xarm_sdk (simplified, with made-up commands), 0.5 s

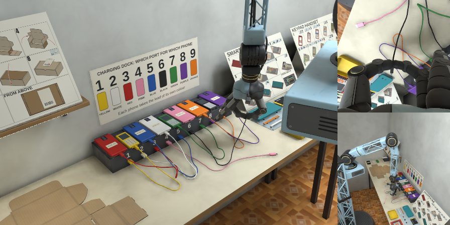R 468 -326 116, 8 -6 -99, 95 31 6, 0, tips 0 -14 158, 30 109 170, 0 5 161, -30 97 175. Base. Camera 16 808 822, 52 -71 -48, -83 -55 -8
arm.set_servo_cartesian([468.2, -326.1, 116.4, 176.6, 4.8, 107.8])
arm.set_gripper_position(0)
arm.move_thumb(0.0, -13.6, 158.0)
arm.move_index(30.3, 109.0, 169.6)
arm.move_middle(0.0, 5.4, 160.7)
arm.move_ring(-30.3, 97.0, 175.2)
base.move(0.0, 0.0, 0.0)

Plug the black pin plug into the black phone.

arm.set_servo_cartesian([528.7, -361.0, 118.8, 176.9, 4.3, 143.0])
arm.move_thumb(0.0, -9.5, 155.9)
arm.move_index(30.3, 117.2, 163.1)
arm.move_middle(0.0, -2.9, 155.5)
arm.move_ring(-30.3, 111.3, 166.9)
